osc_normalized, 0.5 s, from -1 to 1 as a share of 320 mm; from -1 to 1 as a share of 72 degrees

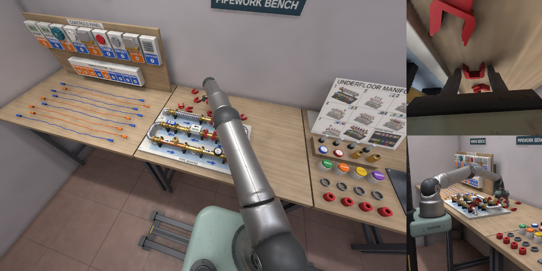R 687 218 17, 0 -50 -87, 100 0 0, 51. Base. Camera 3 170 708, 57 16 -81, 27 -96 0

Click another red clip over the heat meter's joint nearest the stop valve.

[0.000, -0.014, 0.043, 0.283, -0.002, -0.001, 0.07, 0.000, 0.000, 0.000]
